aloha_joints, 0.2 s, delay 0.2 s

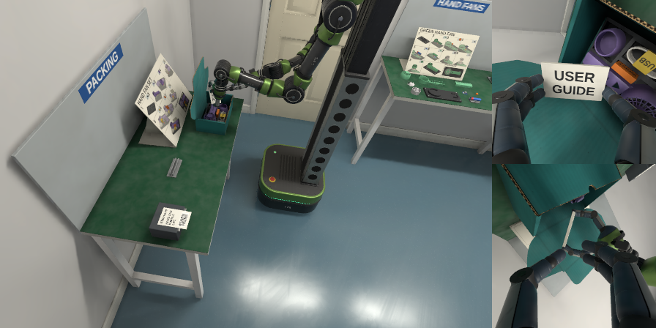R joints -47 -17 102 -62 -49 0, 469 63 160, 76 62 -16, -51 74 45, 24, tips 0 -21 145, 12 20 147, -12 20 147. L joints 0 8 96 0 -98 -63, 576 145 134, 37 -57 -73, -29 68 -67, 85, tips 0 51 145, 12 -52 146, -12 -51 146. Torso joints 722. Base. Camera 303 1349 1083, 3 -63 -78, -99 -14 8
[0.007, 0.141, 1.677, 0.000, -1.714, -1.099, 0.68, 0.000, 0.051, 0.145, 0.012, -0.052, 0.146, -0.012, -0.051, 0.146, -0.827, -0.289, 1.776, -1.080, -0.859, -0.008, 0.19, 0.000, -0.021, 0.145, 0.012, 0.020, 0.147, -0.012, 0.020, 0.147, 0.722, 0.000, 0.000, 0.000]

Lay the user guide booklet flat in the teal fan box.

[0.157, 0.053, 1.676, 0.360, -1.603, -1.014, 0.56, 0.000, 0.041, 0.145, 0.012, -0.044, 0.147, -0.012, -0.043, 0.147, -0.798, -0.179, 1.661, -1.075, -0.832, -0.020, 0.19, 0.000, -0.021, 0.145, 0.012, 0.020, 0.147, -0.012, 0.020, 0.147, 0.722, 0.000, 0.000, 0.000]
